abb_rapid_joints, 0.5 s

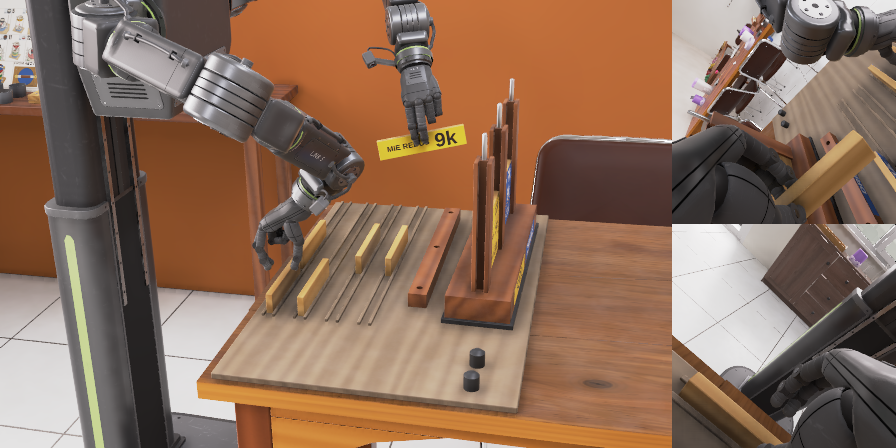R joints 85 35 -122 109 110 -71 -118, 308 -145 835, 0 1 -100, -100 -3 0, 30, tips 13 17 105, 20 60 106, 5 61 105, -9 34 56, -19 33 50. L joints 114 37 -127 111 97 -23 -11, 497 54 1001, 18 1 -98, -24 97 -3, 6, tips 13 -30 105, 20 -48 105, 5 -48 106, -9 -35 47, -18 -35 43. Torso joints 753. Base. Camera 828 -1475 1479, -28 88 -38, 96 29 -3
T_ROB_R: MoveAbsJ [84.6,35.1,-122.2,109.2,110.3,-71.5,-118.2], vmax, fine, tool0;
T_ROB_R: g_MoveTo 30.5;
T_ROB_R: Set_thumb [12.6,17.4,104.8];
T_ROB_R: Set_index [20.3,60.1,105.7];
T_ROB_R: Set_middle [5.0,60.9,105.1];
T_ROB_R: Set_ring [-8.7,34.2,55.5];
T_ROB_R: Set_little [-18.5,33.4,49.5];
T_ROB_L: MoveAbsJ [113.7,36.8,-127.0,110.9,97.2,-23.3,-10.9], vmax, fine, tool0;
T_ROB_L: g_MoveTo 6.0;
T_ROB_L: Set_thumb [12.6,-29.5,104.5];
T_ROB_L: Set_index [19.7,-48.3,105.5];
T_ROB_L: Set_middle [5.0,-48.0,105.7];
T_ROB_L: Set_ring [-8.7,-35.1,47.2];
T_ROB_L: Set_little [-18.2,-34.9,42.6];
Set_torso [752.6];
Set_base [0.0,0.0,0.0];

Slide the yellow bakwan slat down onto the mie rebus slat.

T_ROB_R: MoveAbsJ [84.6,35.2,-122.1,109.4,110.3,-71.5,-118.2], vmax, fine, tool0;
T_ROB_R: g_MoveTo 30.3;
T_ROB_R: Set_thumb [12.7,17.2,104.7];
T_ROB_R: Set_index [20.3,60.2,105.7];
T_ROB_R: Set_middle [4.9,60.9,105.0];
T_ROB_R: Set_ring [-8.7,34.2,55.7];
T_ROB_R: Set_little [-18.3,33.4,49.6];
T_ROB_L: MoveAbsJ [110.2,30.1,-116.4,110.5,60.5,-37.2,48.1], vmax, fine, tool0;
T_ROB_L: g_MoveTo 0.0;
T_ROB_L: Set_thumb [13.6,-46.5,98.5];
T_ROB_L: Set_index [18.3,-40.2,102.5];
T_ROB_L: Set_middle [4.5,-39.0,101.5];
T_ROB_L: Set_ring [-8.9,-35.2,47.1];
T_ROB_L: Set_little [-17.8,-34.9,42.4];
Set_torso [751.7];
